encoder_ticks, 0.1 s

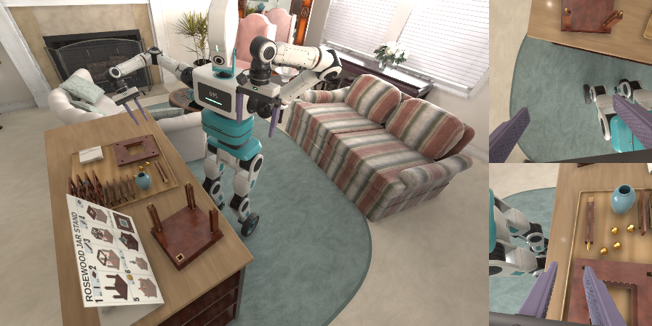R joints 45 101 -47 109 131 -82 -54, 323 -368 1026, -1 56 -83, 88 -39 -28, 40. L joints 8 137 23 104 -35 102 -153, 298 324 1267, 0 0 -100, 0 -100 0, 128. Torso joints 391. Base. Camera 909 668 1716, -63 -39 -67, -57 82 6
2561,3195,1517,3285,3537,1116,1430,40,2141,3606,2314,3235,1647,3208,311,128,391,0,0,2048

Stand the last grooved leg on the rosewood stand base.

2539,3195,1504,3298,3554,1171,1564,40,2141,3606,2314,3235,1647,3208,311,128,391,0,0,2048
